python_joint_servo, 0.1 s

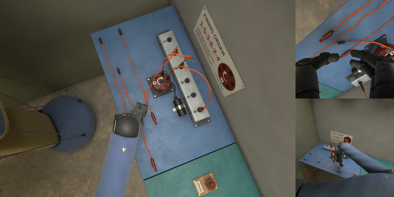R joints 64 66 -78 120 -74 -26 96, 654 -383 123, 25 2 -97, 71 68 20, 28, tips 0 -26 159, 15 24 160, -15 25 160. Torso joints 901. Base. Camera 651 -466 1121, 9 15 -98, 88 -48 0
arm.servo_j([1.118, 1.144, -1.358, 2.090, -1.296, -0.447, 1.671])
arm.gripper.move(0.028)
arm.move_thumb(0.000, -0.026, 0.159)
arm.move_index(0.015, 0.024, 0.160)
arm.move_middle(-0.015, 0.025, 0.160)
torso.move(0.901)
base.move(0.000, 0.000, 0.000)

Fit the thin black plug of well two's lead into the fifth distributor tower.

arm.servo_j([1.100, 1.151, -1.344, 2.063, -1.284, -0.403, 1.792])
arm.move_middle(-0.015, 0.026, 0.160)
